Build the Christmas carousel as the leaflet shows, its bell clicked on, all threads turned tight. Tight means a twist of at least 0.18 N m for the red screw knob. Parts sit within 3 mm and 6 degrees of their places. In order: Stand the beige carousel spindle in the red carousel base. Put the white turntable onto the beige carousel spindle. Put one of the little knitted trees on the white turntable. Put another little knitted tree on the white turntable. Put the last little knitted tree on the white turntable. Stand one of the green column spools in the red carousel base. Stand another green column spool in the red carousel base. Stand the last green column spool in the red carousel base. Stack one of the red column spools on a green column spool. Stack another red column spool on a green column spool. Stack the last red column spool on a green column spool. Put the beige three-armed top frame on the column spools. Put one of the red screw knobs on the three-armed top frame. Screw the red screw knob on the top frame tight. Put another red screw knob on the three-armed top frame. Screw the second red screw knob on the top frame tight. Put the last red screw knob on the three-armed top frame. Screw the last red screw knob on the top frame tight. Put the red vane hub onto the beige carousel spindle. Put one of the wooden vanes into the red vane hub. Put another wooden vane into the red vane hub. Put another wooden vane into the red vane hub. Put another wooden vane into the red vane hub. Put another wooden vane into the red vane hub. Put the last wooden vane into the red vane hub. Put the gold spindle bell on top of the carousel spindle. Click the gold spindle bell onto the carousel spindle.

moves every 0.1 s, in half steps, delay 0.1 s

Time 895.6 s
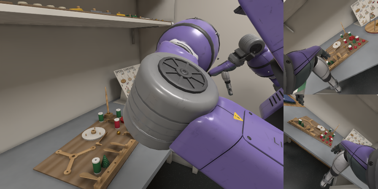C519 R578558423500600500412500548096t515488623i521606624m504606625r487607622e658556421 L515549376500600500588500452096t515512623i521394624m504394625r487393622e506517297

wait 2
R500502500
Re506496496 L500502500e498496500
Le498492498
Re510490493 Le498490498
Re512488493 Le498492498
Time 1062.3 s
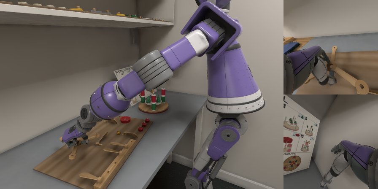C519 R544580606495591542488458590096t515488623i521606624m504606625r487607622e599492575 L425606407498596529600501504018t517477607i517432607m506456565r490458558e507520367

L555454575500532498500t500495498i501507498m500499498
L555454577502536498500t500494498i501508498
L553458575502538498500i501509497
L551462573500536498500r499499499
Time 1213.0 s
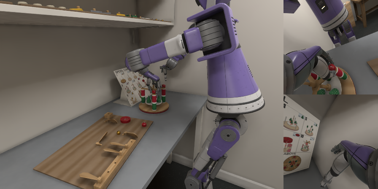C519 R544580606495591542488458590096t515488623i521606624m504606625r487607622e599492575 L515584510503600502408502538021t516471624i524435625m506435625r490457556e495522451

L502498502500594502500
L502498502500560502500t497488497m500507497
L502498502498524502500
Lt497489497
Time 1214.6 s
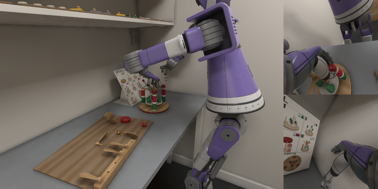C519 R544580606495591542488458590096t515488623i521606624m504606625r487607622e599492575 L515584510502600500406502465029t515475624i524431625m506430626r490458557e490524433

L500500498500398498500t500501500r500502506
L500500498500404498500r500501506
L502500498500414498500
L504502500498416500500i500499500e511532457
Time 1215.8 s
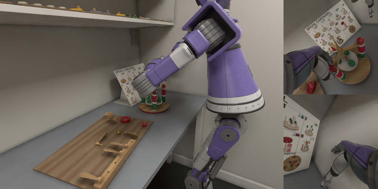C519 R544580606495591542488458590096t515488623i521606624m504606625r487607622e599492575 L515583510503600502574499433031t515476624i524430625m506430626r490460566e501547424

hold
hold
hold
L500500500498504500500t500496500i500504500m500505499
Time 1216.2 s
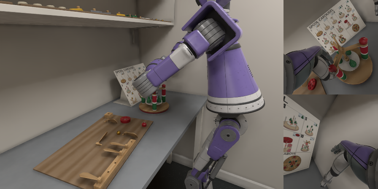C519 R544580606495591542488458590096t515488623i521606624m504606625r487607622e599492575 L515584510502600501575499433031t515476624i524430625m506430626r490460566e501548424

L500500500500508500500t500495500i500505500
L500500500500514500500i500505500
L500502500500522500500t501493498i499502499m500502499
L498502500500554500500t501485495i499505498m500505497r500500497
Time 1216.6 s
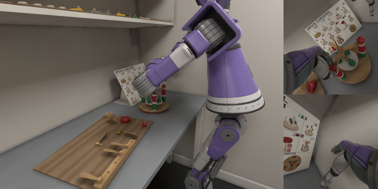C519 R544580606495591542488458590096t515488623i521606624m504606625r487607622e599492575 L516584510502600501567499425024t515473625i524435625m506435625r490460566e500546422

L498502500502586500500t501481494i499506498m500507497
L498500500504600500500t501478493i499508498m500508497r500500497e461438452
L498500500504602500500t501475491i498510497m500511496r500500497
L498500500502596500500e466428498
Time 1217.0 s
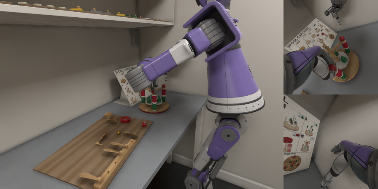C519 R544580606495591542488458590096t515488623i521606624m504606625r487607622e599492575 L516584509502600500502500400020t516470624i524436625m506435624r490460562e493534414

L498500502502588500500t500475491i498512496m499512495r500500497e465418520
L498500502502584498500t500477492i499511497m499512496r500499497
L496500502502580498500t500479493i499510497m500511496
L496498502504584500500t499481494i499509498m500509497r500499498
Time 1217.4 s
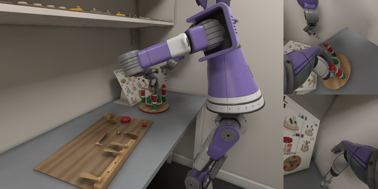C519 R544580606495591542488458590096t515488623i521606624m504606625r487607622e599492575 L516584509502600500442501418020t517470624i524436625m505436624r490459558e488523420

L498500502504592500500t498484495i498508498r500499498
L500500502502602500500t498486496i498507498m500508497e511502583
L500500502502604500500t498488497i499507498m500507498r500499499
L500500502502604500500t498489497i499506498r500499499
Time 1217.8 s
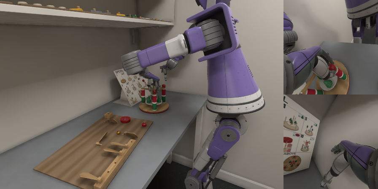C519 R544580606495591542488458590096t515488623i521606624m504606625r487607622e599492575 L515584509502600501403502478021t516471624i524435625m506435625r490458556e490524435

L500500502502604500500e530486600
L500500502502604502500t498489497
L500500502502604502500m501507497
L500500502500596502500
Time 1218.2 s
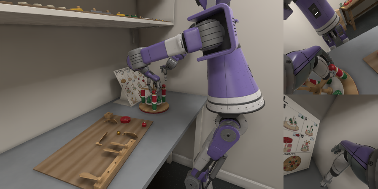C519 R544580606495591542488458590096t515488623i521606624m504606625r487607622e599492575 L515584510503600502415502553021t515471624i523435625m506435625r490457556e497522455

L500500502500562502500
Lt499488497
L500500500500504500500
Lm499508497
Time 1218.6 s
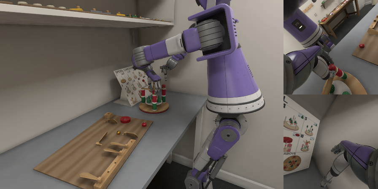C519 R544580606495591542488458590096t515488623i521606624m504606625r487607622e599492575 L515584510503600501432501574021t515471624i523435625m506435625r490457556e500521460

Lt500490498i500504499m500506498
L500500500498492500500t500497499i500501499m500502499e498494498
L500500500498476500500t500501500i500499500m501500500
L500500500500444500500t500501500i499499500m500499500
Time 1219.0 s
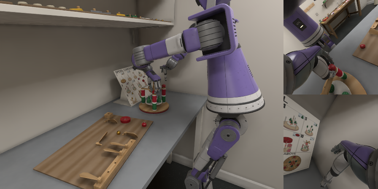C519 R544580606495591542488458590096t515488623i521606624m504606625r487607622e599492575 L515584510502600500427502568023t514472624i524434625m506434625r490457556e499520459

L502500500500412500500t501502500i499498500m500498500
L500500500498398498500t501502500i500498500e463514418
L500500500498394498500m500498500
L500500500498394498500t500502500r500501502
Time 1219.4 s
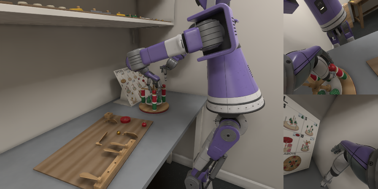C519 R544580606495591542488458590096t515488623i521606624m504606625r487607622e599492575 L515584510501600500400501503028t515474624i524432625m506432625r490457556e492524443

L500500498498394498500r500501503e476504401
L500500498500394498500r500501505
L500498498500396498500i500499500r500501505
L502500498500406498500r500501506
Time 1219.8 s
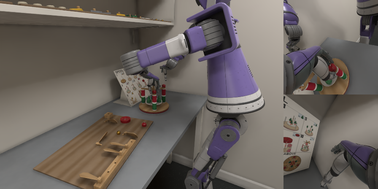C519 R544580606495591542488458590096t515488623i521606624m504606625r487607622e599492575 L515584510502600500428501431029t515475624i524432625m506431625r490459561e488523423

L502498500500414498500
L504500500500418498500r500501503e509530459
L504500500500414498500i500500501e530576464
L500500500498408500500r500500501
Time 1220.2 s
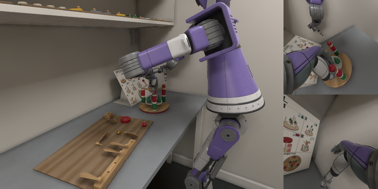C519 R544580606495591542488458590096t515488623i521606624m504606625r487607622e599492575 L516584510503600500484500401030t515476624i524431625m506431625r490460565e491530414

L498498500498400502500e536570506
L500500502498396500500
L500500502498394500500
L500500502498406502500
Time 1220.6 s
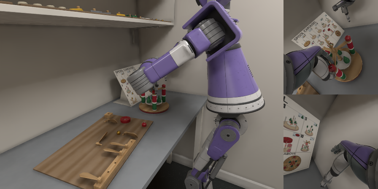C519 R544580606495591542488458590096t515488623i521606624m504606625r487607622e599491575 L516584510504600501558499418030t515476624i524431626m506431625r490460566e499545419

L500500500498444502500e523526545
L500500500498480502500
L500500498
hold
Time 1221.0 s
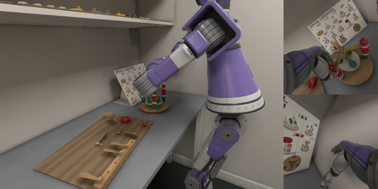C519 R544580606495591542488458590096t515488623i521606624m504606625r487607622e599491575 L516584510502600501576499435030t515476624i524431626m506431625r490460566e502548425

Lt500497500i500505500m500503500
L500502500500504500500t500495500m500505500
L500502500500510500500
L500500500500514500500t501496499i500503499m500501499
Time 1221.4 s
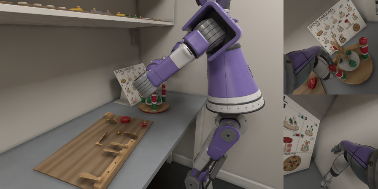C519 R544580606495591542488458590096t515488623i521606624m504606625r487607622e599491575 L516584510502600501574499433024t515473624i524435626m506435626r490460566e501548424

L500500500500524500500t501489497i499506498m500504498r500500498
L500500500500556500500t501483495i499509497m499507497r500500497
L500500500502588500500r500500497
L500500500504602500500r500500497e461438452
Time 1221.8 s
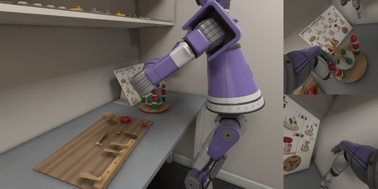C519 R544580606495591542488458590096t515488623i521606624m504606625r487607622e599491575 L516584510502600500541499409021t516471624i524437625m506435625r490460563e497542417

L498500500502604500500r500500497
L500500500502598500500r500500497e466430496
L500500500504590498500t500486496i498507498r500500497e467420518
L498500500502588498500
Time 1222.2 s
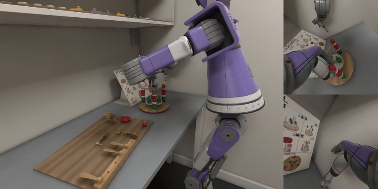C519 R544580606495591542488458590096t515488623i521606624m504606625r487607622e599491575 L516584509502600500468501405020t515471624i524437625m505435625r490460559e489526416

L496500502502584500500t500487496i499506498m501505498r500499498
L498500502502584500500r500499498
L498500502502592500500e506504568
L500500502502602500500m500506498r500499499
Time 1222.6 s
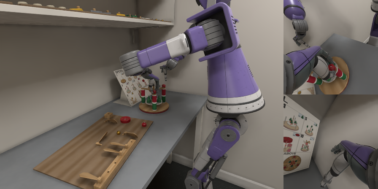C519 R544580606495591542488458590096t515488623i521606624m504606625r487607622e598492575 L516584509502600501417502444021t516471624i524436625m506435625r490459557e489524426

L500500502502606500500t499487496i498507498
L500500502502606500500t499486496i498508498m500507497r500499499e526492601
L502500502502606500500
L502500502500606502500
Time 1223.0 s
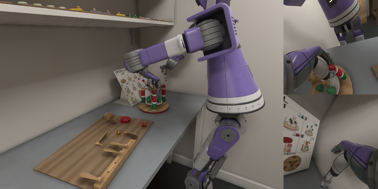C519 R544580606495591542488458590096t515488623i521606624m504606625r487607622e599491575 L515584509503600502402502520020t516471624i524436625m506435625r490457556e494523446

L502500502500604502500r500499500e540482588
L502498502500588502500
L502498502500548502500
hold
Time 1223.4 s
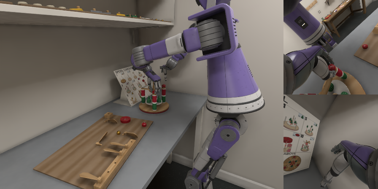C519 R544580606495591542488458590096t515488623i521606624m504606625r487607622e598492575 L516584510503600501430501572021t516471624i524436625m506435625r490457556e500520460

hold
Lt499487497
hold
Lt499489497i499506498m500506498
L502500500500492500500t499496498i499503499m500502499
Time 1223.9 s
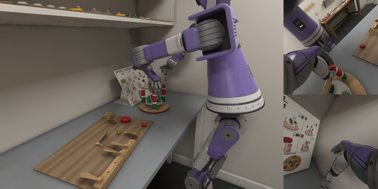C519 R544580606495591542488458590096t515488623i521606624m504606625r487607622e599491575 L516584510502600501431501572021t515471624i524436625m506434625r490457556e500520460

L502500500500482500500t500500499i500499500m500499500
L500500500498454498500t500501500m500499500
L500500502498422498500t501501500i500498500m500498500e473510448
L500500500498408500500t501502500i500498500m500498500
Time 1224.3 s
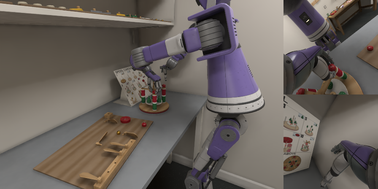C519 R544580606495591542488458590096t515488623i521606624m504606625r487607622e599492575 L516584510502600501411502545025t515473624i524434625m506433625r490457556e497522454

L500500498498404498500
L500500498498402498500t500501500e468512410
L500500498498402498500t500501500i500498500r500502504
L500500498500406498500r500501505
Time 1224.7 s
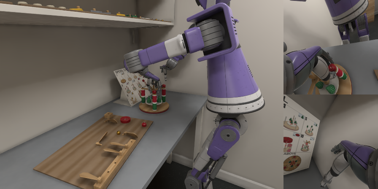C519 R544580606495591542488458590096t515488623i521606624m504606625r487607622e599492575 L516584510502600500404502474028t515474624i524432625m506431625r490457557e490524435

L500500498500404498500t500501501m500499500r500501505e485492415
L502500500500408498500r500501505
L500500500500416500500r500501505
L502500498498420498500r500501504e499506454
